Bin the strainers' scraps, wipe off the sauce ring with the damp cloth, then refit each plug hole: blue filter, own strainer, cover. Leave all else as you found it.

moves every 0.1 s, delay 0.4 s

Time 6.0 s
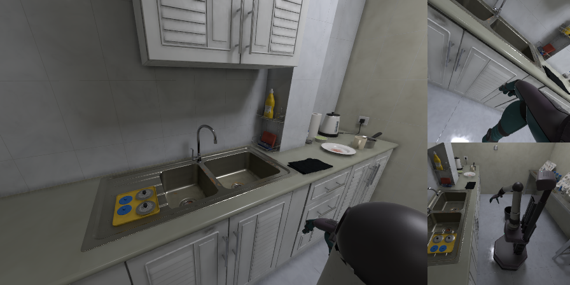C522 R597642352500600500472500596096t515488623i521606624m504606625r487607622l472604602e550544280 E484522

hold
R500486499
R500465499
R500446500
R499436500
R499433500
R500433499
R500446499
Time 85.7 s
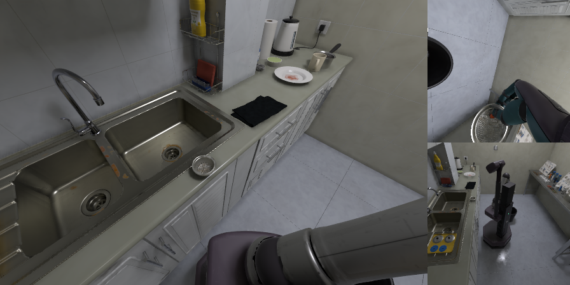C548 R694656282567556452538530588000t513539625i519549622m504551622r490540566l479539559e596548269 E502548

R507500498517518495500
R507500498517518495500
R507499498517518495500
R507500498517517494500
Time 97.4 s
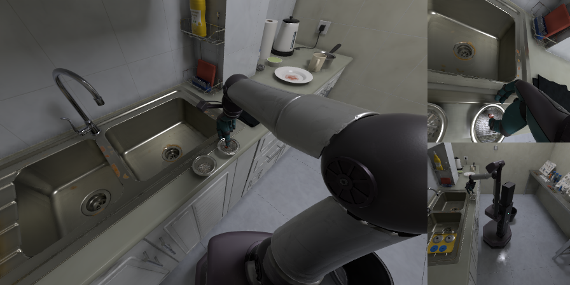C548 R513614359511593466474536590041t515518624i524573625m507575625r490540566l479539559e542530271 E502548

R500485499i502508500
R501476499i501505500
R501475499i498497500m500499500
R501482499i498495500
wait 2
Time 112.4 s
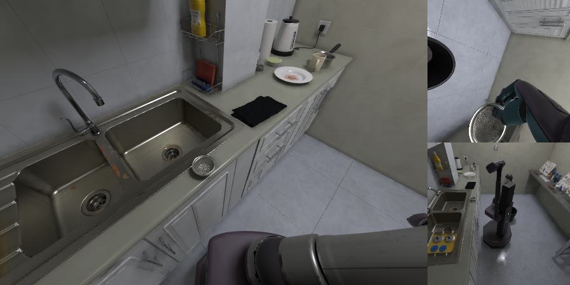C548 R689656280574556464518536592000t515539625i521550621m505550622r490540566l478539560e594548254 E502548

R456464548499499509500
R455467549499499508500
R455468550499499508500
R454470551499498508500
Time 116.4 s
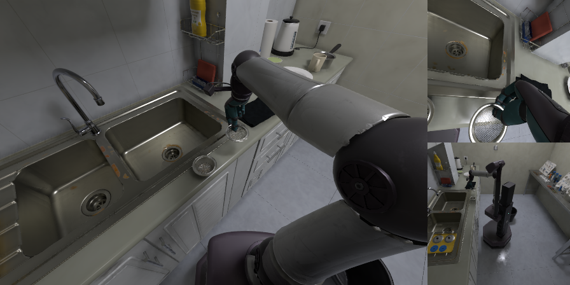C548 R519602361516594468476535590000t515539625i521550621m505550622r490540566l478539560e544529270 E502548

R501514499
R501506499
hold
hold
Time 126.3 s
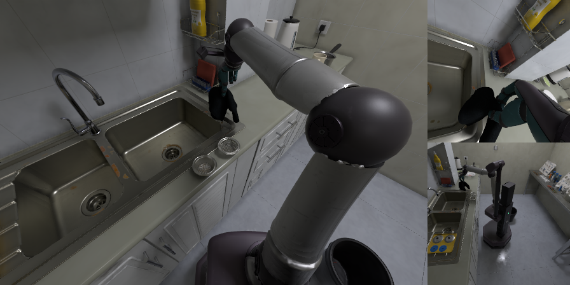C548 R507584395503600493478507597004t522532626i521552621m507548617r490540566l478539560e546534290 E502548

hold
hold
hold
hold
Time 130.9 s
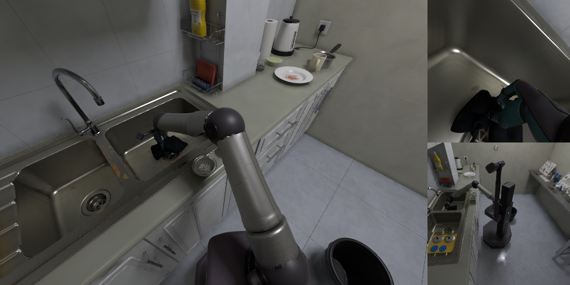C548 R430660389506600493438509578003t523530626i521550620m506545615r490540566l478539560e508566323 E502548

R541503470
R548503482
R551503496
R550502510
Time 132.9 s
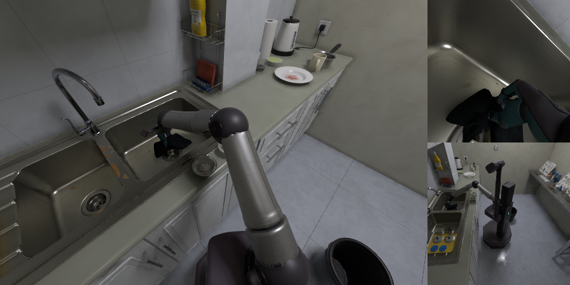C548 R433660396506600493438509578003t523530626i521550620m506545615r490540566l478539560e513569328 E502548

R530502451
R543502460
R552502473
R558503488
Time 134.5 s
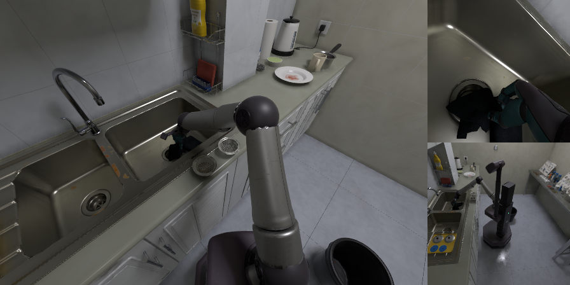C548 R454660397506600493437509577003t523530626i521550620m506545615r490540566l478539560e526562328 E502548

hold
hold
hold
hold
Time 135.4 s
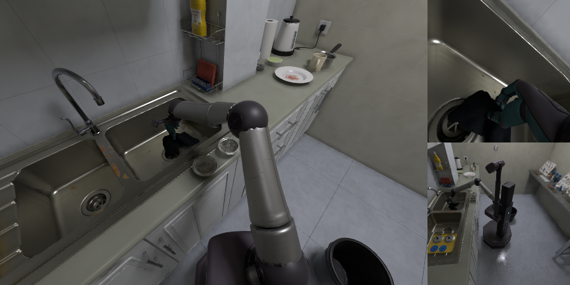C548 R448651401506600493438509578003t523530626i521550620m506546615r490540566l478539560e524564328 E502548

R516431479500518500500
R516432479500520500500
R516431479500517500500
R517432480500513500500e509477468
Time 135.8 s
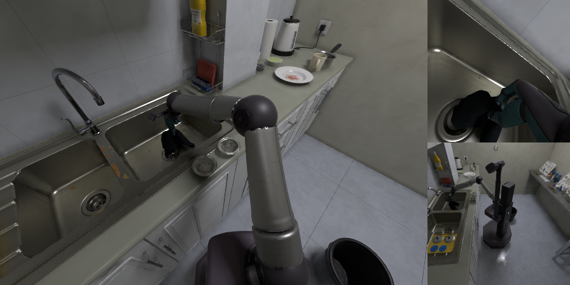C548 R451638398506600493443509582003t522530626i521550620m506546615r490540566l478539560e526557323 E502548

R522433482500508500500e515480472
R529435485
R539441490499499500500
R548449495499497500500
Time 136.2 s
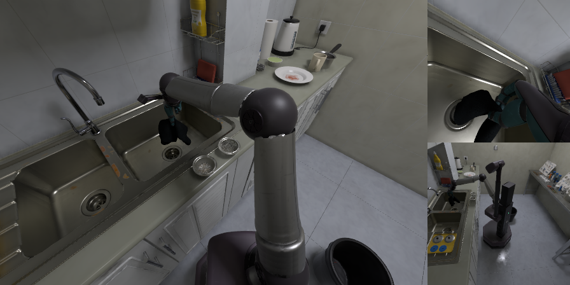C548 R456615391504600492461509592003t521530626i521550620m506546616r490540566l478539560e527545309 E502548

R557460501499496500500
R563470506500498500500
R565479510500501500500
R561487511500504499500
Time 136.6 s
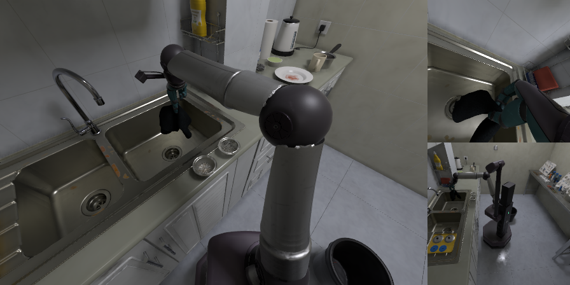C548 R468593387503600492464509593003t521530626i521550620m506546616r490540566l478539560e535537298 E502548

R546492509
R528496505
R514498502
hold
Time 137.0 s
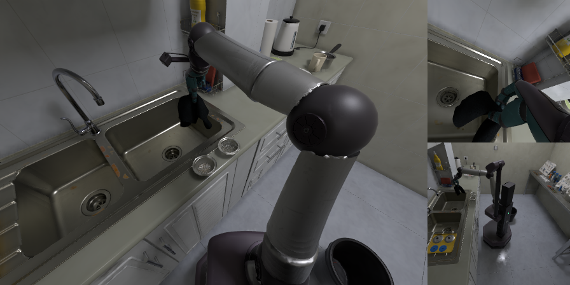C548 R488585390503600492465509593003t521530626i521550620m506546616r490540566l478539560e543535292 E502548

hold
hold
hold
hold
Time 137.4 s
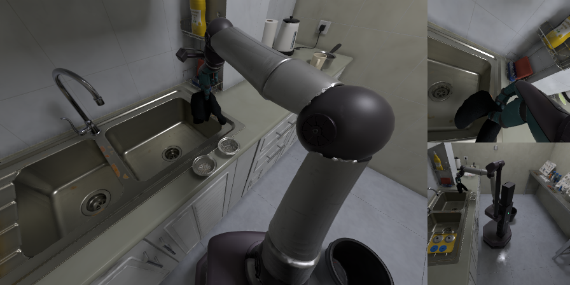C548 R495584392504600491466509594003t521530626i521550620m506546616r490540566l478539560e544534291 E502548

hold
hold
hold
hold
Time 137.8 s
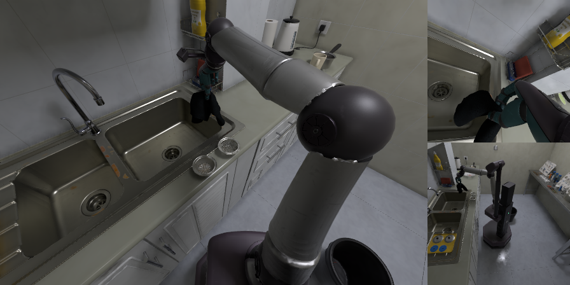C548 R495584392504600491466509594003t521530626i521550620m506546616r490540566l478539560e544534291 E502548

R523499506501507501500
R546499513502514501500
R565499519503519500500
R571499520504520500500
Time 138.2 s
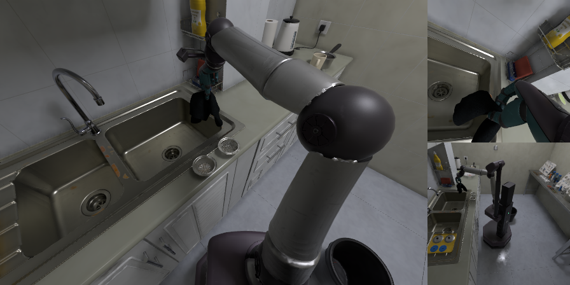C548 R495584392504600491466509594003t521530626i521550620m506546616r490540566l478539560e544534291 E502548

R572499520504520500500
R572500520504520500500
R571503521503520500500
R569507523503520500500
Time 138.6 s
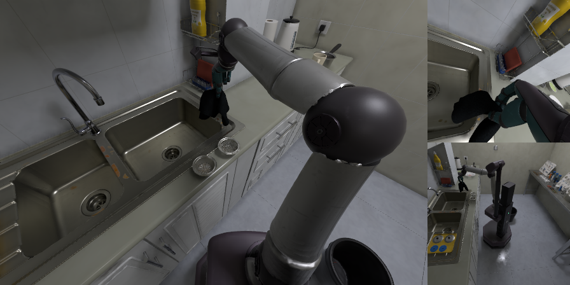C548 R512584397502600494483507598004t521530626i521550620m506546616r490540566l478539560e546534290 E502548

R564515524503519500500
R558523525503517500500
R546532525502512499500e512511523
R534540525
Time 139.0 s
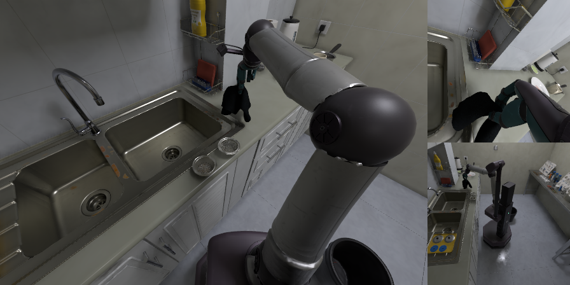C548 R535585405500600497506503600004t520530626i521550620m506546616r490540566l479539560e549535291 E502548

R524545523
R517547520501500500500
R511543514
R507536508
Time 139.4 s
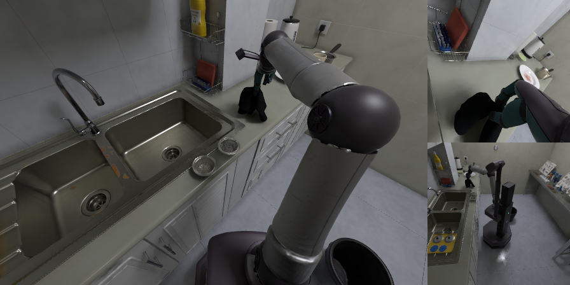C548 R550593413500600499521501598004t519530626i521550620m506547616r490540566l479539560e551537296 E502548

R503523503
hold
hold
hold
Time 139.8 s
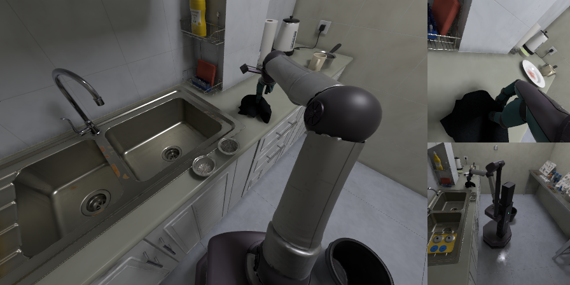C548 R556609420500600499521501598004t520530626i521550620m506547616r490540566l479539560e555542305 E502548

hold
Rt499501498i500507504m500508506
Rt497485498i499515504m501516508
Rt495470498i499518505m500516507
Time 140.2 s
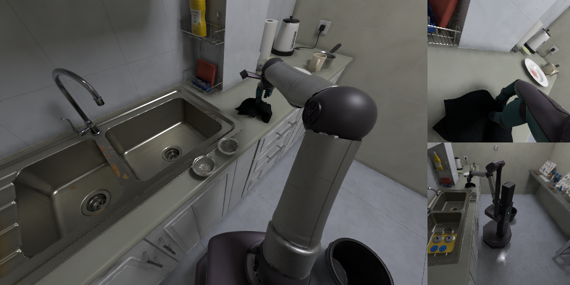C548 R553611416500600500521500598004t520530626i521550620m506547616r490540566l479539560e552541302 E502548

Rt494472500i499519504m498518507
Ri499519502m497518505
Rt498488499i500519501m498518504
Rt499490498i500519499m499516501
Rt499492499m500515500
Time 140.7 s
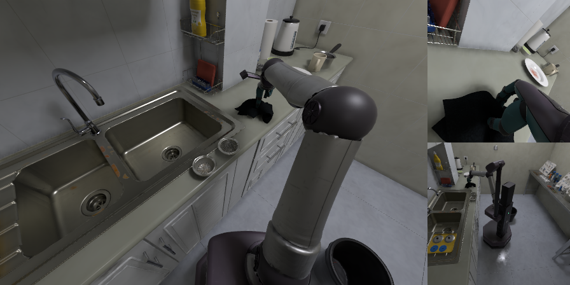C548 R556612420500600500521500598045t516506625i521569626m506564624r490540566l479539560e555542306 E502548

Ri500509499m500514498
Ri500505500m500514498
Ri500504500m500512498
Ri500504500
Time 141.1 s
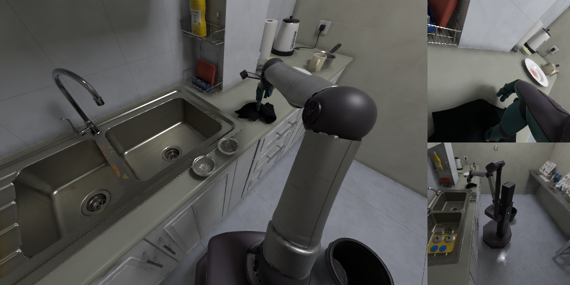C548 R556612420500600500521500598077t513494624i520590627m504583628r490540566l479539560e555542306 E502548

Ri501505499m500504499
hold
R501489499
R500471500
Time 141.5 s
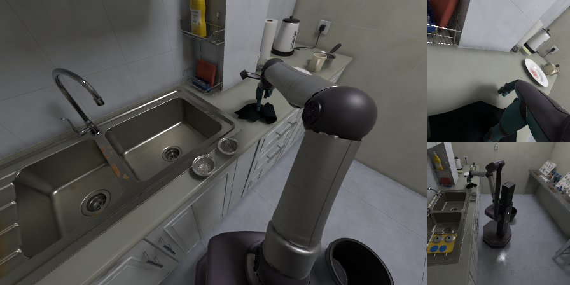C548 R556612420500600500521500598093t513492624i520598626m504601626r490540566l479539560e555542306 E502548

R500455494i500503499
R498449485499498500500
R497457468498497500500
R496471450496495501500
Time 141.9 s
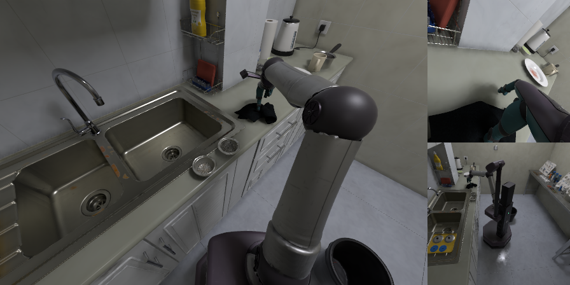C548 R556611420500600499521500598094t513492624i521599626m504602625r490540566l479539560e555542305 E502548

R494486436496494501500
R494496429496494501500
R493503426496494501500
R493506426495494501500
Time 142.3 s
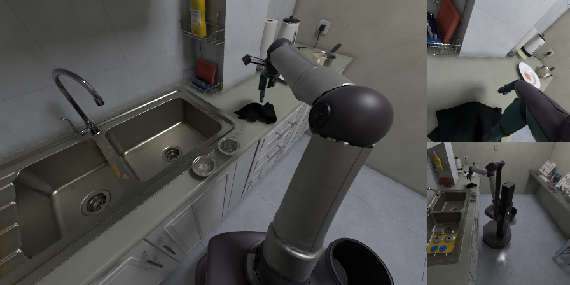C548 R555595412500600498519502598094t513491624i521599626m504602625r490540566l479539560e554537296 E502548

R495507439496495501500
R497504461
hold
R500501494499499500500
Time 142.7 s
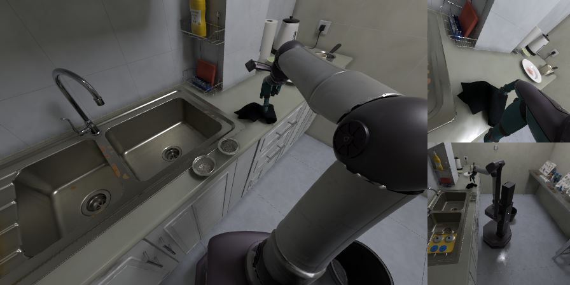C548 R550593384500600494511506599094t513491624i521599626m504602625r490540566l479539560e546529272 E502548

hold
hold
B500501501
B498504507
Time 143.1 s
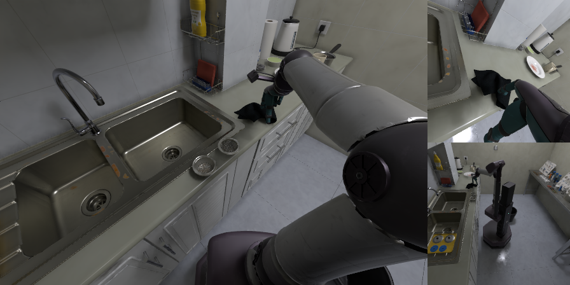C548 R553596379500600492509508599094t513491624i521599626m504602625r490540566l479539560e546529268 E502548

B494509520
B490516534
B486523547
R499499499 B483528557
B481531566
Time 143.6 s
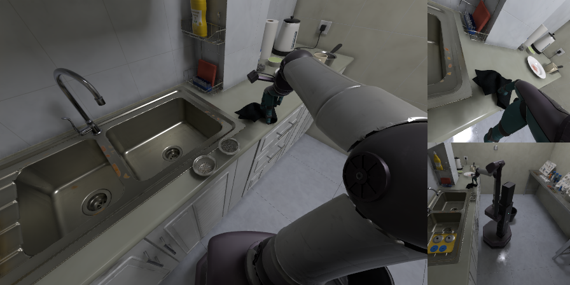C548 R547595375500600491507509599094t513491624i521599626m504602625r490540566l478539560e540528263 E502548

B479533571
B478534572
B479533571
B480531568
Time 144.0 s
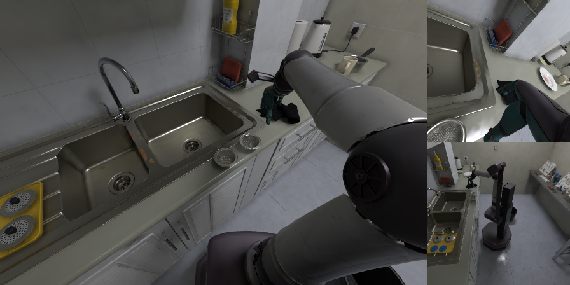C548 R547597375500600491507509599094t513491624i521599626m504602625r490540566l479539560e542530264 E502548

B482528561
B485524551
B489519539
B493513526
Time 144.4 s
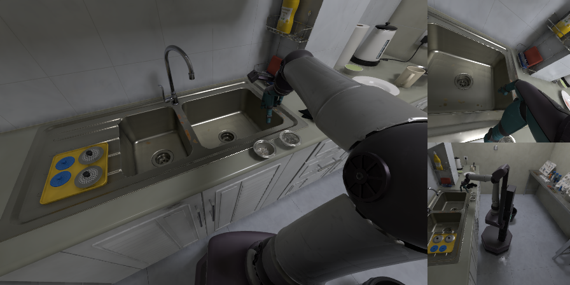C548 R546597377500600491507509599094t513491624i521599626m504602625r490540566l479539560e541530267 E502548

B497506512
hold
hold
R477501496500495500500t502510500i503496499m502491500 B500500500
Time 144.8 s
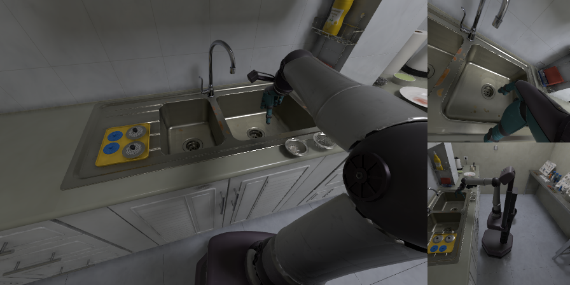C548 R548597374500600491508509599094t513491624i521599626m504602625r490540566l479539560e542531264 E502548

R454502493501490500500t502513500i503493499m502488500
R436502491501486500500i502493499m502488500
R431503490501484501500t501511500i500491499m501488500
R430503490501482501500t500514500i500489500m500488500
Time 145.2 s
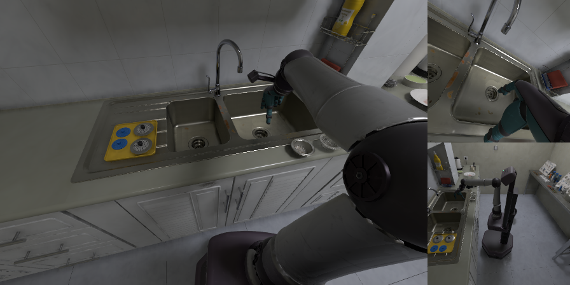C548 R550596376500600491510509599094t513492624i521599626m504602625r490540566l478539560e541529266 E502548

R430503489501480501500t500514500i500488500m500488500
R430503490502480501500t500511500i500488500m500488500
R429503490502481501500t500509500i500488500m500488500
R430503490501482501500t500509500i500488500m500493500
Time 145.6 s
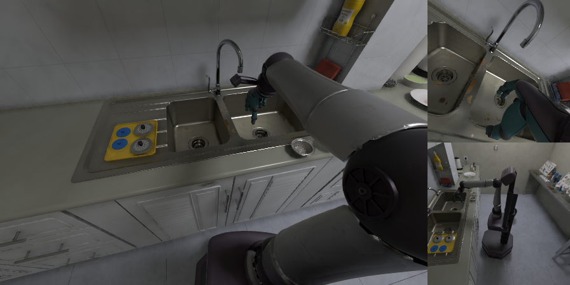C548 R532596374501600492496508600069t515505624i524591625m507588625r490540566l479539560e540529264 E502548

R430503489501483501500t500502500i500495500m500495500
R430503490501483502500t500503500i500496500m500497500
R430503490501483502500t501502499i500498499m500498499
R430503490501484502500t502515496i499491498m500493497r500500498l500500498
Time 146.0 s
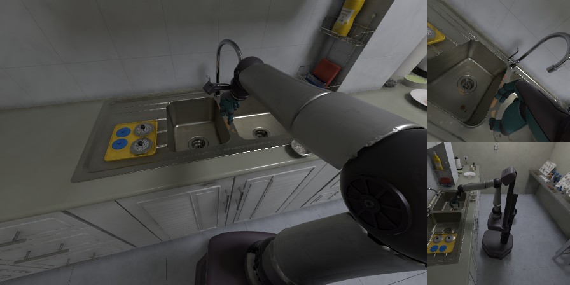C548 R506598371502600494472506596036t515521624i524573625m506571625r490540566l479539560e539529265 E502548

R430503490501484501500t501505499i500497499m500497499r500500499l500500499
R430503489501485501500t501514497i499493499m499493498r500500497l501500498
R430503489502485501500t499498501i500501501m500501501r500500501l501500501
R430503489502486501500t499493502i501504501m500504502
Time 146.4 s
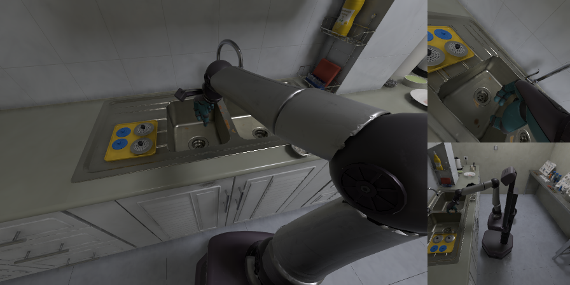C548 R485599368502600495456505590028t515525624i524568625m506567625r490540566l479539560e540529270 E502548

R430503489502487502500l500500501
R431503490501489502500m500503501e476515537
R431503490501490502500e471517536
R431503490501491501500e466519533
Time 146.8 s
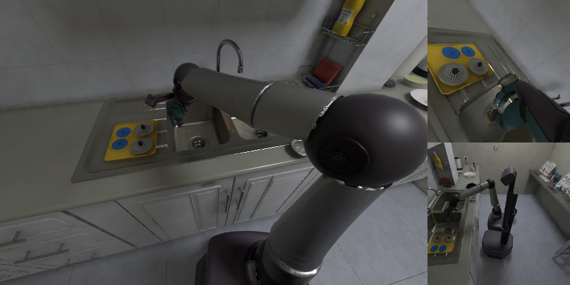C548 R461601366502600497438504579012t516536622i523562624m506562624r491540565l479539559e539533286 E502548

R431503489502491501500e461521530
R433503489502489501500
R438502490502488501500
R455502493501491501500
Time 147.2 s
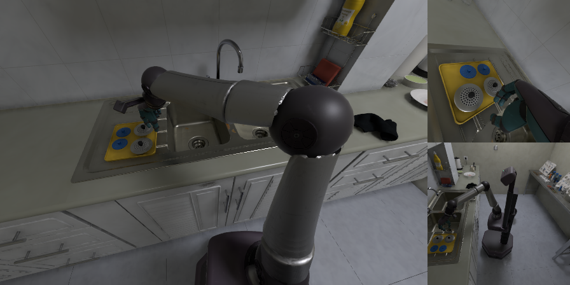C548 R438602364501600498429502570025t515527624i524567625m506567625r490540566l479539559e530538298 E502548

R473501495
hold
hold
hold
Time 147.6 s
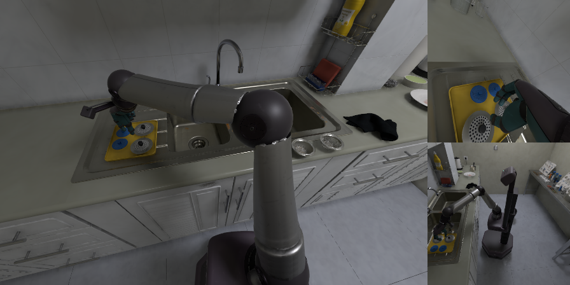C548 R418602357501600500422501562025t515527624i524567625m506567625r490540566l479539559e519543301 E502548

R500499500
hold
hold
hold
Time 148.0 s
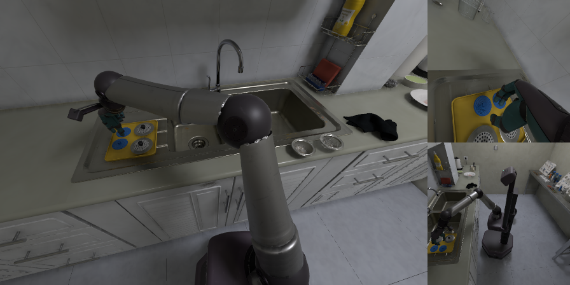C548 R410603357500600500419500559025t515527624i524567625m506567625r490540566l479539559e514546303 E502548

R491512496
R482524494
R481533493
R487531495
R495524497
R499517498
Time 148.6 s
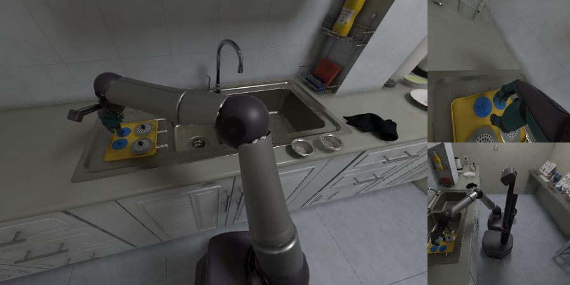C548 R408606356500600500419500559025t515527624i524567625m506567625r490540566l479539559e512548304 E502548

R501510498
R501504499
hold
hold
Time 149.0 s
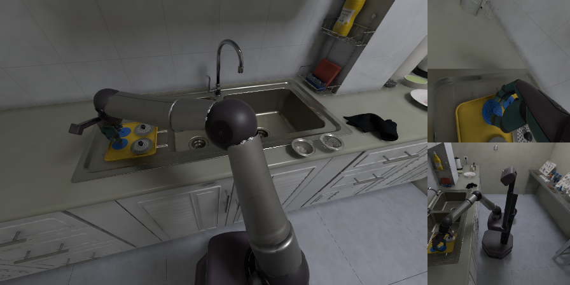C547 R403613358500600500419500558025t515527624i524567625m506567625r490540566l479539559e508548309 E502548

hold
Rt500505500i500496500m500495500
R501499499
Rt500505500i500496500m500495500
Rt500504500i500496500m500495500
Rt500504500i500496500m500495500
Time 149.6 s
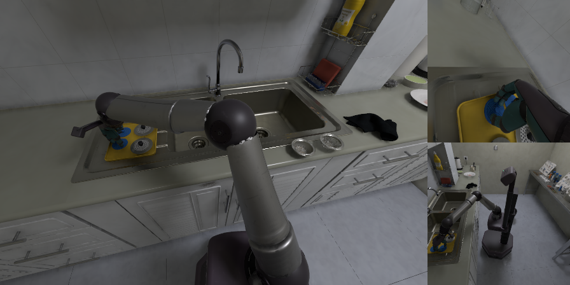C548 R404616355500600500419500559025t515527624i524567625m506567625r490540566l479539559e509550305 E502548

R501498499t500504500i500496500m500495500
R501494499t500504500i500495500m500501500
R501488499i500495500
R502480499t500499500i500495500
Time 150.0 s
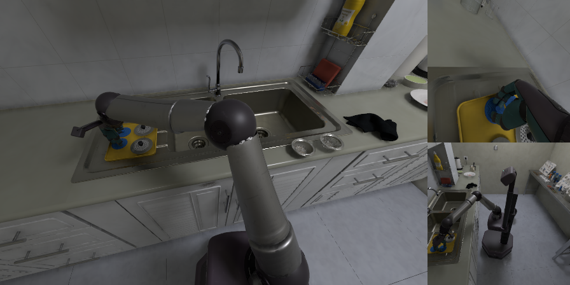C548 R404616355500600500419500559012t515533624i524561625m506560626r490540566l479539559e509550305 E502548

R503473498i499495500
R508467494t500501499i499498500m500499499
R513466490t500507498i499499499m500496498r500500499
R513472490t500505500i500498500m500495500r499500500
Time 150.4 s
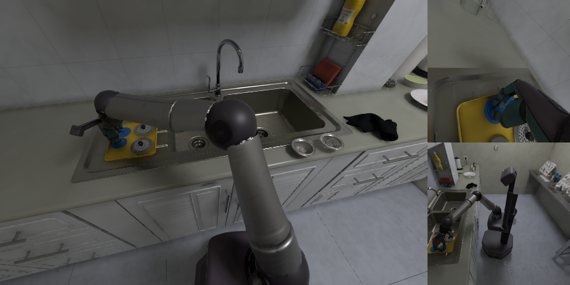C548 R406614358500600500419500559007t515536625i524555625m506561626r490540566l479539559e510550308 E502548

R509482493
R505492496t500502501m500497501
Rt500504500m500495500
Rt500501500i500498500m500499500
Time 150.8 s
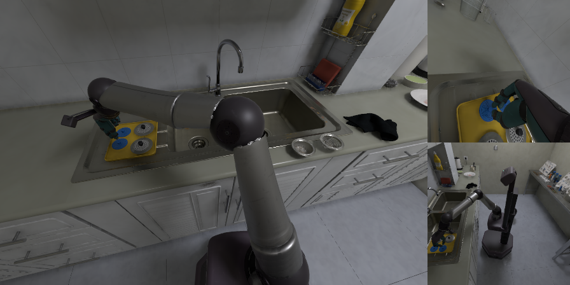C547 R406601356500600500419500558001t515539623i523552625m506557624r490540566l479539559e512544306 E502548

Rt500506498i499496499m500497499r500500499l500500499
Rt501511496i498494497m500495497r500500497l500500497
Rt501513495i498493497m500494497l501500497
Rt501504499i500498499m500499500r500500497l501501497
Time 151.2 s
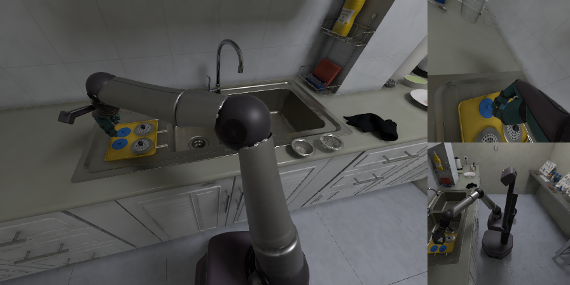C548 R409602355500600500419500559000t515541625i524551626m506553626r490540566l479539559e514546304 E502548

Rt501502499r500500497l501501498
Rl500501498
Rr500501498
R503500503t500502500i499499500m500501500r500501499
